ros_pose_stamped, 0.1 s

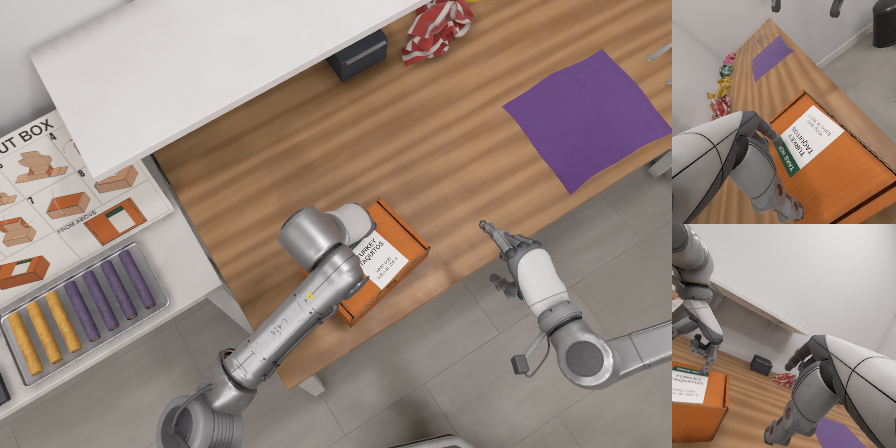R 575 -121 185, 59 23 -77, 79 3 62, 58, tips 10 0 134, 16 101 136, 7 47 80, -11 43 71. L 665 109 99, 0 20 -98, -49 85 17, 59, tips 10 0 134, 16 -102 135, 7 -47 81, -11 -44 71. Base. Camera 360 159 1136, 32 -4 -95, -21 -98 -3
right_pose: {position: {x: 0.5746, y: -0.1214, z: 0.1854}, orientation: {x: 0.629, y: 0.700, z: 0.301, w: 0.154}}
right_gripper: {position: 0.0581}
right_thumb: {thumb_x: 0.0102, thumb_y: -0.0002, thumb_z: 0.1343}
right_index: {index_x: 0.0160, index_y: 0.1013, index_z: 0.1359}
right_middle: {middle_x: 0.0066, middle_y: 0.0469, middle_z: 0.0803}
right_ring: {ring_x: -0.0105, ring_y: 0.0433, ring_z: 0.0714}
left_pose: {position: {x: 0.6648, y: 0.1086, z: 0.0991}, orientation: {x: -0.254, y: 0.962, z: 0.096, w: 0.027}}
left_gripper: {position: 0.0587}
left_thumb: {thumb_x: 0.0103, thumb_y: 0.0001, thumb_z: 0.1342}
left_index: {index_x: 0.0160, index_y: -0.1024, index_z: 0.1350}
left_middle: {middle_x: 0.0070, middle_y: -0.0472, middle_z: 0.0806}
left_ring: {ring_x: -0.0108, ring_y: -0.0436, ring_z: 0.0710}
base: {forward: 0.0000, left: 0.0000, turn_left: 0.000}

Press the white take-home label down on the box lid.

right_pose: {position: {x: 0.5751, y: -0.1213, z: 0.1852}, orientation: {x: 0.629, y: 0.700, z: 0.301, w: 0.154}}
right_gripper: {position: 0.0580}
right_thumb: {thumb_x: 0.0099, thumb_y: 0.0000, thumb_z: 0.1343}
right_index: {index_x: 0.0161, index_y: 0.1015, index_z: 0.1359}
right_middle: {middle_x: 0.0067, middle_y: 0.0472, middle_z: 0.0799}
right_ring: {ring_x: -0.0106, ring_y: 0.0435, ring_z: 0.0714}
left_pose: {position: {x: 0.6685, y: 0.1134, z: 0.0951}, orientation: {x: -0.257, y: 0.960, z: 0.106, w: 0.026}}
left_gripper: {position: 0.0575}
left_thumb: {thumb_x: 0.0107, thumb_y: 0.0001, thumb_z: 0.1342}
left_index: {index_x: 0.0149, index_y: -0.1003, index_z: 0.1352}
left_middle: {middle_x: 0.0070, middle_y: -0.0472, middle_z: 0.0802}
left_ring: {ring_x: -0.0108, ring_y: -0.0436, ring_z: 0.0711}
base: {forward: 0.0000, left: 0.0001, turn_left: 0.000}
